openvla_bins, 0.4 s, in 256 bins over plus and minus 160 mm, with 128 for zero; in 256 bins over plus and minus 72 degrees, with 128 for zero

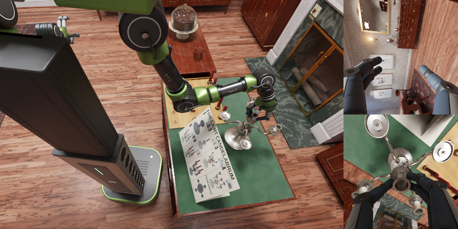R 429 9 906, -4 53 85, -76 -57 32, 24, tips 0 -21 144, 12 21 146, -12 19 146. L -573 -481 976, -13 -73 67, -1 67 74, 80, tips 0 49 146, 12 -48 147, -12 -48 147. Base. Camera 1817, 2 -53 -85

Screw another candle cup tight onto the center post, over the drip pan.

128 127 128 129 114 105 11 128 141 123 128 117 124 128 117 124 128 128 128 128 128 128 162 128 128 128 128 128 128 128 128 128 128 128 128
